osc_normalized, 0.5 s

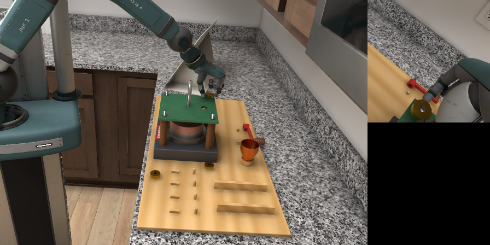R 20 626 1087, -18 8 -98, 21 98 4, 16, tips 10 26 124, 17 69 126, 6 45 63. Base. Camera 980 180 1556, -82 31 -49, 31 95 8

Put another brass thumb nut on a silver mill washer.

[0.000, 0.000, 0.000, 0.000, 0.000, 0.000, 0.49, 0.026, -0.024, 0.006, -0.008, 0.022, -0.001, 0.000, -0.008, 0.063, 0.000, 0.000, 0.000]
